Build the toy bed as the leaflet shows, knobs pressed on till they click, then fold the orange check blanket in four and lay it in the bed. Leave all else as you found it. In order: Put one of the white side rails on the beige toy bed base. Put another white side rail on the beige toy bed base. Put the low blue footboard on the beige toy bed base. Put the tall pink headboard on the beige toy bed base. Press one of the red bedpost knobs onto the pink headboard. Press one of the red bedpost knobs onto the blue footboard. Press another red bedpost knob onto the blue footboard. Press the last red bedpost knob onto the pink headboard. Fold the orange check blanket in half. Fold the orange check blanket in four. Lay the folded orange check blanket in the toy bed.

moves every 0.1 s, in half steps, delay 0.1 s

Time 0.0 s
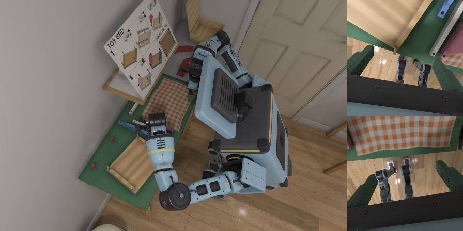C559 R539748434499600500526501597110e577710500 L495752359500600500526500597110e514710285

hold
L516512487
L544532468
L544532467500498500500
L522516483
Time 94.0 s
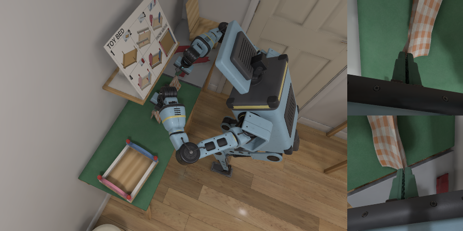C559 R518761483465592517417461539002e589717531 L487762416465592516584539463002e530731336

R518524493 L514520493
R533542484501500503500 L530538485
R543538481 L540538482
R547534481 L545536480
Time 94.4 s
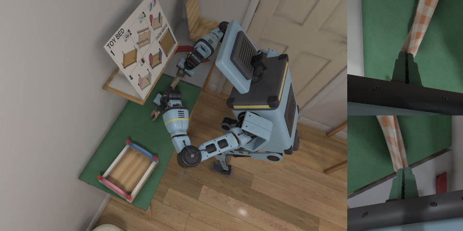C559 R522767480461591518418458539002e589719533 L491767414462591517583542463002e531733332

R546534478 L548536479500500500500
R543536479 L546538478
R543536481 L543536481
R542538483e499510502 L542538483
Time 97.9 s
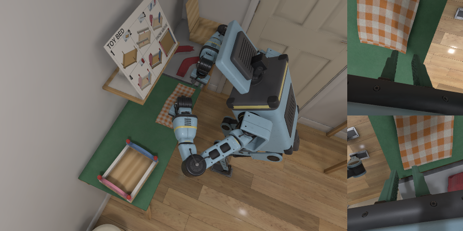C559 R550776468488599505410487542026e589726535 L519777402488599506591513460026e537736323

R501498503500502500500 L500500500498498499500
R512494512497514497500e511490511 L495500502498484495500
R524490521494528493500 L490502504498470490500
R528490527493536491500 L490502504498466488500
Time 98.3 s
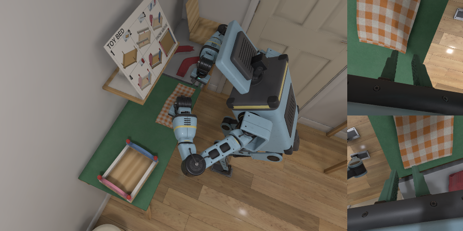C559 R551776469490599505412488546026e590725536 L519777402489599504593511464026e536736324

R530490528494536489500 L490502504498464488520e490492518
R530488528493536491500 L490502504498464488500
R530488528493536491500 L489500506498464490500
R530488528496536494500 L487500505498464495500
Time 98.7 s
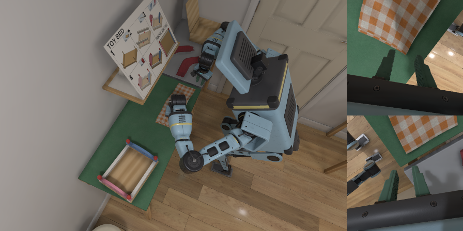C559 R557773475497600502427497568026e595725542 L517777403498600501599502490044e534735327

R527488529499536497500 L485502505499462497500
R527488529500536500500 L485502505500462500500
R527488529500538500500 L485502505500462500500
R526488531500538500500e536484524 L484502506500462500500
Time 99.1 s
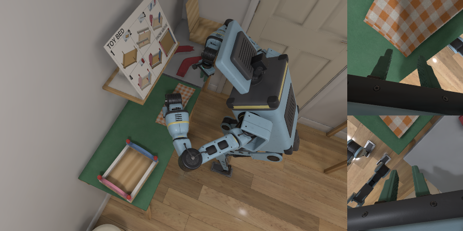C559 R563771481500600500448500585026e602724548 L513778404500600500598500518046e532735330

R526488531500536500500 L482502506500462500500
R529488530501536498500 L484500506500464500500
R529488530501538498500 L485502505500464500500
R526488531500538500500 L485500505499462502500
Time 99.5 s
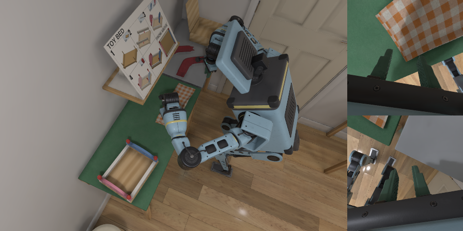C559 R569768487500600500474500597026e610722553 L510778405501600500589499545046e532735331

R527488529500536500500 L485500505499462502500
R527488529500536500500 L484500506500462500500
R526488531500538500500 L484502506502462501500e496492509
R528488531501538498500 L484502506502462501500
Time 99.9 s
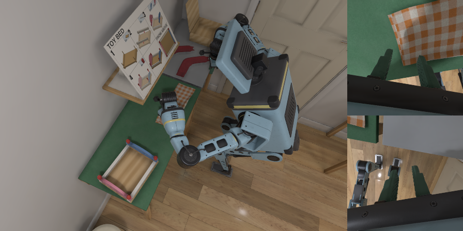C559 R576765495500600499505501600026e620721559 L506778406501600500570500571046e530735334

R529488530501536498500e543490516 L485502505500464500500
R527488529502536501500 L485502505500464500500
R525488528500534500500 L487502505500464500500
R515492517500522500500 L492500503500478500500
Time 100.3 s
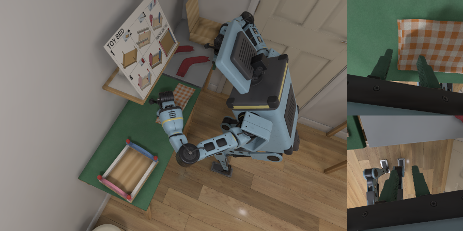C559 R581763500500600500530500596026e627719562 L503779407500600500551500586046e530735335

hold
R500500500
L500500500500500500500
hold
